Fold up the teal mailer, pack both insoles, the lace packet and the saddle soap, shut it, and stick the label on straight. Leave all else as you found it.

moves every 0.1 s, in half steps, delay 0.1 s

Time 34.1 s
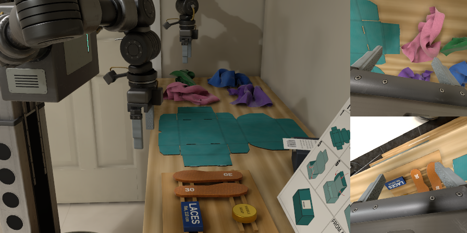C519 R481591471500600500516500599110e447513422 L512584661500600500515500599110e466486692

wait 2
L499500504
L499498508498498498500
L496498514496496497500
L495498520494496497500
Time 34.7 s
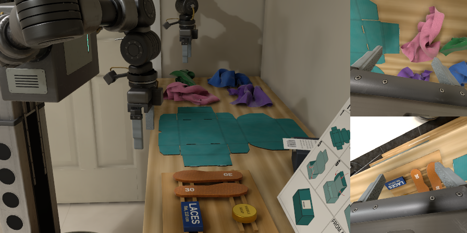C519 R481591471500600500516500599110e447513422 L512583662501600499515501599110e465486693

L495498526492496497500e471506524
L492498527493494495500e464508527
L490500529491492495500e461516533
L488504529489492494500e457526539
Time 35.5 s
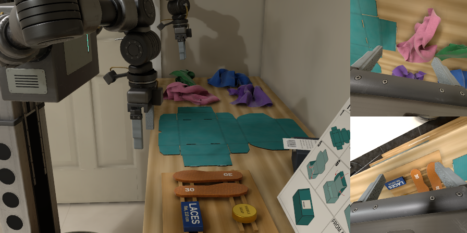C519 R481591471500600500516500599110e447513422 L508585673509598483506516598110e449494707

L489530505479498493500
L491534493477500493500
L494538481475504493500
L500540468473506490500e478592529
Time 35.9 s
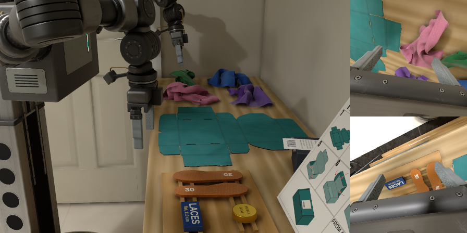C519 R481591471500600500516500599110e447513422 L506592673514593467507533594110e440508716

L504542452471510490500e489598523
L511542435471514490500e506602513
L515538421471518490500e520598505
L519532406473522488500e530598500
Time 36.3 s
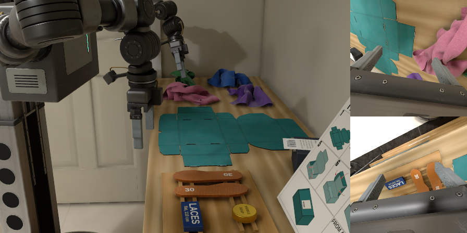C519 R481591471500600500516500599110e447513422 L507601662516583447518551584110e438528721

L522524394474524486500e544588490
L522516382474528486500e555584479
L523506376478532485500e571572469
L519502369482536483500e584562459
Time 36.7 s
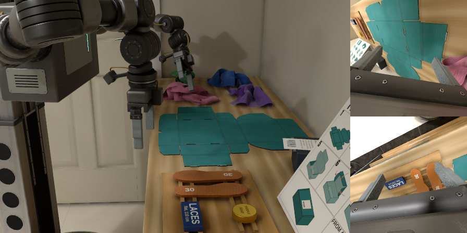C519 R481591471500600500516500599110e447513422 L512605639511570429538563568110e447547719

L518494365484538482500e593546450
L512490366488538482500e594532444
L507486372492538483500e595516438
L503486375496538481500e600498431
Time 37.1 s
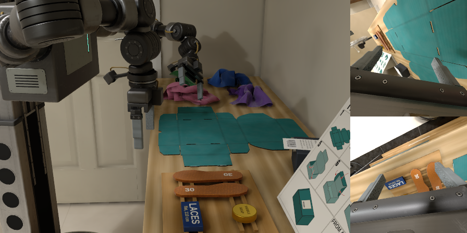C519 R481591471500600500516500599110e447513422 L515604611499561421562562547110e465558708

L499484385501538480500e597484426
L496484397505538478500e591470423
L492486406509538477500e583456422
L493488418513536476500e575450419
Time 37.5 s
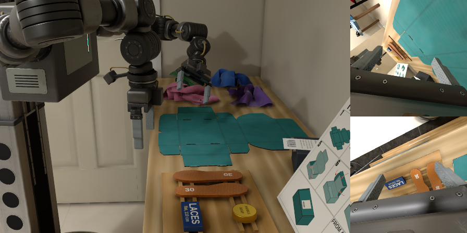C519 R481591471500600500516500599110e447513422 L515601589487563423579553530110e486555693

L493488432515534476500e565438422
L496490443515532476500e554432425
L498492453517530476500e548428426
L501492464520526474500e538426430
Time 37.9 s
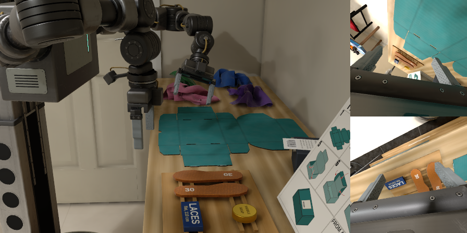C519 R481591471500600500516500599110e447513422 L513599573480574436594533510110e500543676

L505494474519524476500e527422433
L508494483519522478500e520428442
L512492489519520478500e514434443
L513494496517516480500e507440450
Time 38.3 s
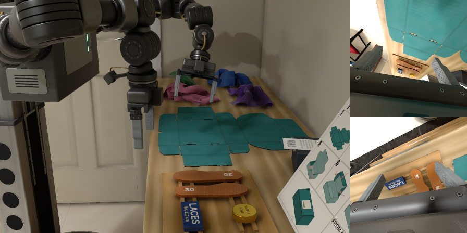C519 R481591471500600500516500599110e447513422 L514598568483584449598518498110e507527662

L514494498517514482500e504446456
L514492500514510484500e499448460
L512494502512508485500e498458469
L510494503510506489500e497468477
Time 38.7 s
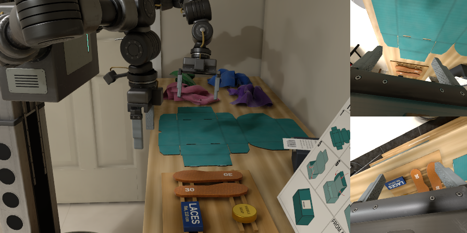C519 R481591471500600500516500599110e447513422 L518596567492592462599504488110e508516652

L508496503507506493500e498478484
L506498503e497484490
L502498500502502498500e499492494
L500498500
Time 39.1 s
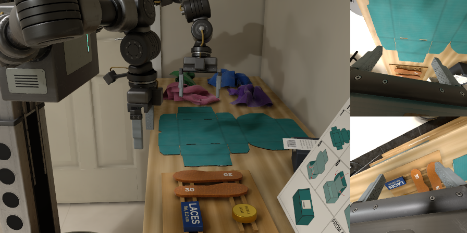C519 R481591471500600500516500599110e447513422 L519596568494594466599500485110e507510649

hold
hold
R501502524500484498500e512482514
R503502551503464496500e526462532
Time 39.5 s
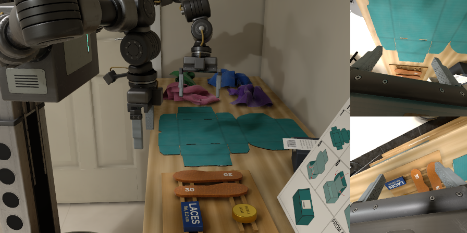C519 R481591471500600500515500599110e447513422 L519596568495594466599500485110e507510648

R506502575503448496500e540446550
R506504590504438497500e549452559
R507506598505432495500e556472562
R507506598505430495500e560490563
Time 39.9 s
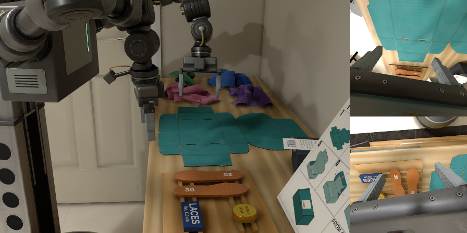C519 R482592488502600503475498597110e455504432 L519596568495594466599500485110e507510648

R505508596505430495500e558496562
R507506598505430495500
R505506600505432495500
R505506600505432495500
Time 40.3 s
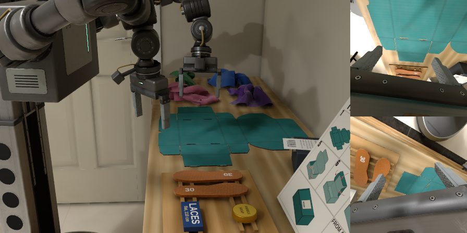C519 R483594508504600507430498572110e468502446 L519596567495594466599500485110e507510648

R507506598505432495500
R506506594507434495500e539502572
R503506581505442495500e532502563
R502504561503456496500e524504550
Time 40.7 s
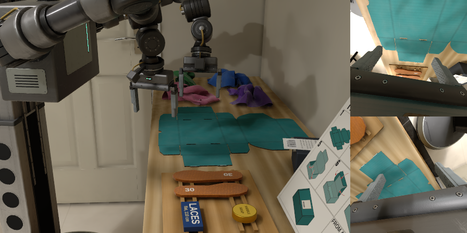C519 R485595529503599512405499530110e478503462 L519596568495594466599500485110e507510648

R501502534502476498500
hold
R500500500
hold
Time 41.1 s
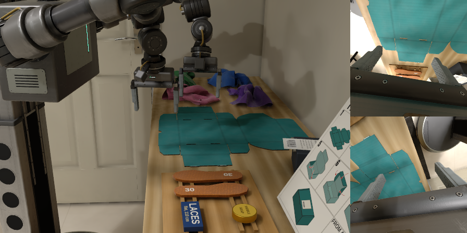C519 R485596535502599514401500515110e481504469 L519596568495594466599500485110e507510648

R498498500500500500500 B500500501
B497500511
R500500500 B492500529
L497498504 B488500546
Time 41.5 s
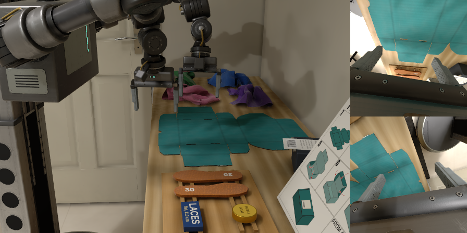C519 R485596537502599514401500513110e482504470 L519596570495594466599500487110e506510649

R497498506 L497498508 B486499553
B486499551
B490500538
L501500494 B495500518
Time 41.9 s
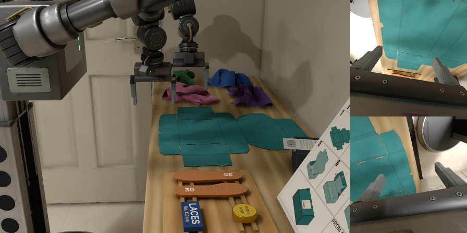C519 R482595553500599513400500498110e489504485 L510596591501594466600500502110e487510666

hold
R503502494 L503502492
R500500498
hold
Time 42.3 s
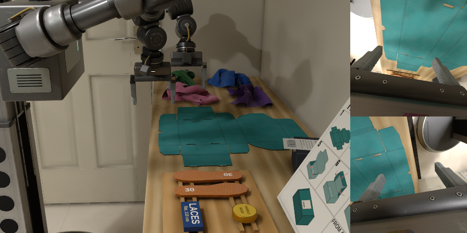C519 R482596553499599514400500496110e491504488 L510596592501594466600500503110e483510669

hold
hold
hold
R499520508498500500460 L514516488498500500460
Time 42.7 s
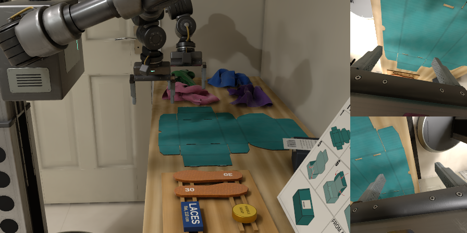C519 R482596554499599514400500496110e491504488 L510596592501594466600500503110e483510669

R497538520496500499460 L527534477494500499460
R498552528494500499460 L541552467490500501460
R500556530494500501500 L550562458488500500460
R498558528494500501460 L553566453488500498460
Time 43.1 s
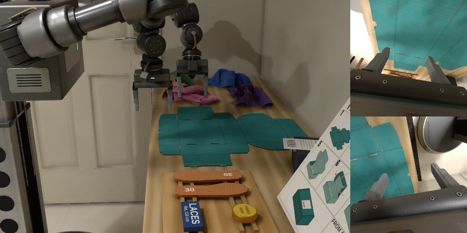C519 R481604558500599510400500496087e493509494 L516604587501592461600501503073e486516666

R496558528494500499460 L553568451488500498460
R496556528494500497460 L553566453488500498460
R496556530494500499460e506538557 L550566456488500498460e514560455
R496556530492500499463e502536561 L539564467490500499500e513554459
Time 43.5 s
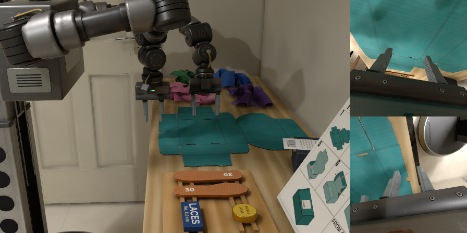C519 R481616564500600506400500496030e496518506 L527618576501589454600501503064e491530657

R496556530494500499500e501540557 L525560479494498497460e505548474
R496552528494500499500 L512548489496498497460e502538486
R497544524 L503536496498500500471
R498524514498500500500 L500524500500500500500
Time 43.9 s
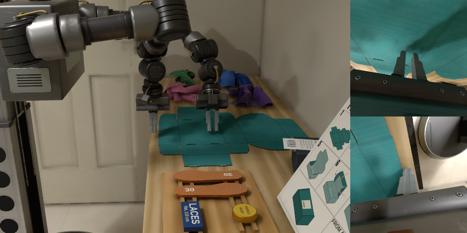C519 R480628570500600501400500496000e496526518 L532630573501587450600500503007e493541650

R499510504 L498518500
L498518500
hold
hold
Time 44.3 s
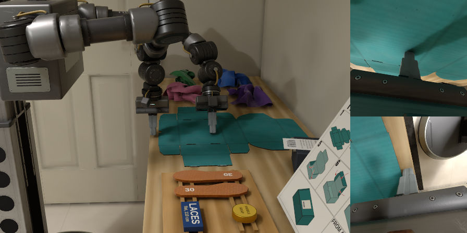C519 R480630571500600500400500496000e496529521 L532630573502586450600500503000e493542650

R502500500
hold
hold
R504500499
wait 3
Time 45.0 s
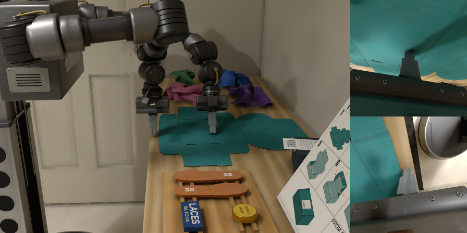C519 R480630571500600500400500496000e496529521 L532630573502586449600500503000e493542650

R504508501500502500500 L498526500
R506514501 L498532500
R506516501 L498534500
R510512499
R520508501
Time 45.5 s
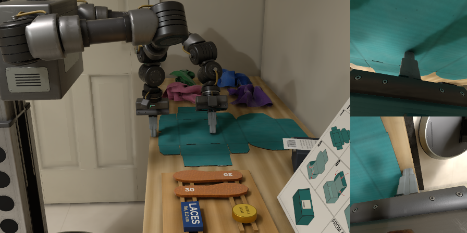C519 R480632571500600500400500497000e496531521 L532630573503586449600499503000e493543650

R526504499500500500500
R522500501499500494500
R518498500500500486500
R518496500501500476500
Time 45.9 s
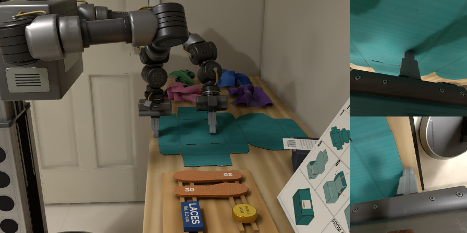C519 R482632571501600500400501497000e496531521 L532630573503586449600499503000e493543650

R518494498500502470500
R516490498501502464500
R518488498501500460500
R520484501501500462500
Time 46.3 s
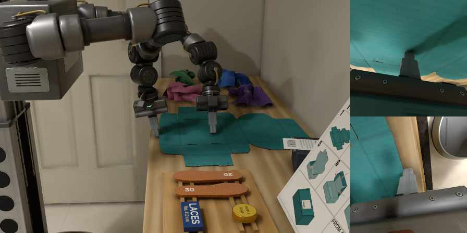C519 R483631571520598500402520498000e495529528 L532630573503586449600499503000e492543650

R522480501501500464500e473480569
R526478501500500468500e471476565
R528476500502500472500
R532474500501500478500
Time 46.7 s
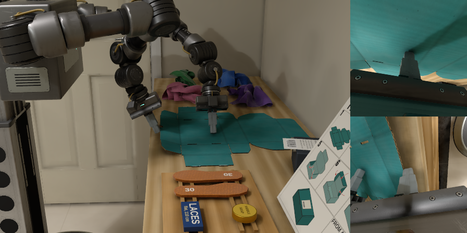C519 R484627571543590501410543498000e490526541 L532630573503586449600498503000e493543650

R528478500
R510488499500500502500
R486502498500500514500
R474526499499500524500
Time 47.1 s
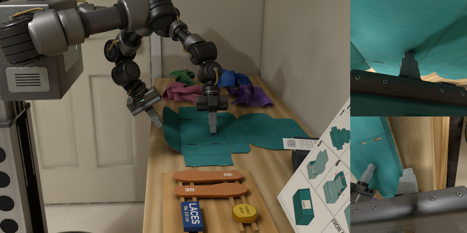C519 R487623571551586501414551498000e488522544 L532630573503586449600498503000e493543650

R474542499500500528500
R488532500501500520500
R498514500
R502504500500498502500
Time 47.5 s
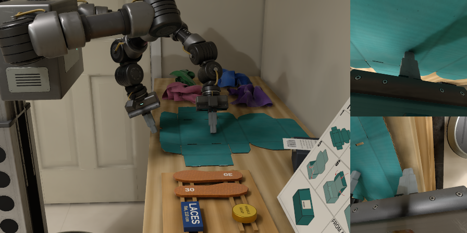C519 R481628571535594501406535498000e491526537 L532630573503586449600499503000e493543650

hold
hold
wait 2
R506504497
R508504497
